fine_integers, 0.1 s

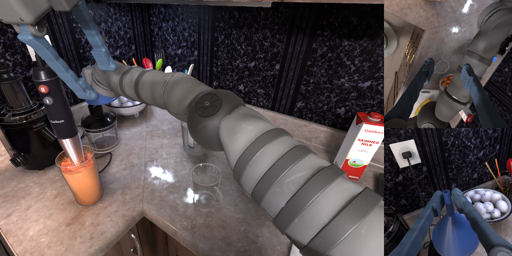R 887 153 314, 93 34 -17, 34 -94 0, 15. L 475 63 422, 36 -21 -91, 79 -44 42, 52. Camera 107 -19 538, 82 -18 -54, -22 -98 0
88689,15260,31408,-22149,-3922,-18627,1486,47527,6313,42152,23723,13851,2934,5155

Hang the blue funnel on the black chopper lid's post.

88370,18083,31000,-21390,-5102,-18144,904,47529,6328,42153,23720,13847,2927,5154
